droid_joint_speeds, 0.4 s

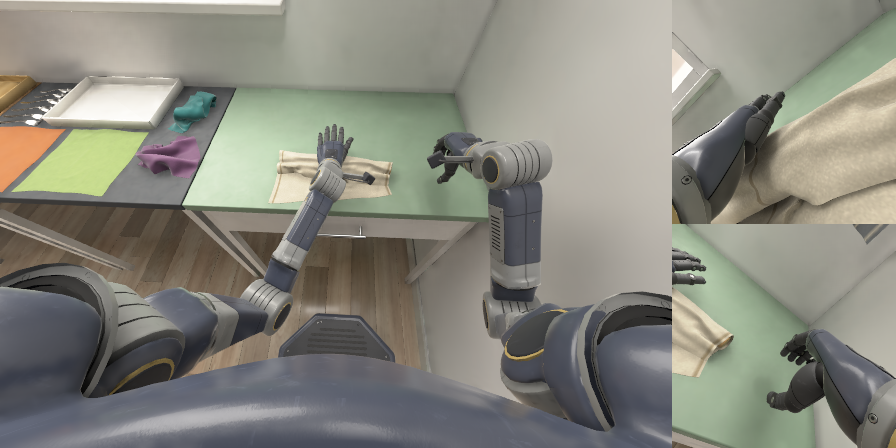R joints 49 35 -48 115 20 -84 15, 527 -243 908, 26 0 -97, 97 0 26, 60, tips 15 9 124, 21 84 125, 4 84 125, -12 84 122, -27 87 109. L joints -28 25 4 79 -35 -44 36, 639 27 798, 50 0 -87, -87 -1 -50, 30, tips 56 -104 74, 26 -144 96, 4 -154 102, -18 -145 98, -39 -121 88. Torso joints 491. Base. Head 3 60. Camera 100 2 1335, 49 3 -87, 5 -100 0

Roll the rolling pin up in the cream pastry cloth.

[0.00, 0.00, 0.00, 0.00, 0.00, 0.00, 0.00, 0.38, 0.000, 0.000, 0.000, 0.000, 0.000, 0.000, 0.000, 0.000, 0.000, 0.000, 0.000, 0.000, 0.000, 0.000, 0.000, -0.09, -0.23, -0.04, 0.42, 0.01, -0.22, -0.03, 0.69, 0.004, 0.001, 0.000, 0.000, 0.000, 0.000, 0.000, 0.000, 0.000, 0.000, 0.000, 0.000, 0.000, 0.000, 0.000, 0.000, 0.000, 0.000, 0.000, 0.00, 0.00]
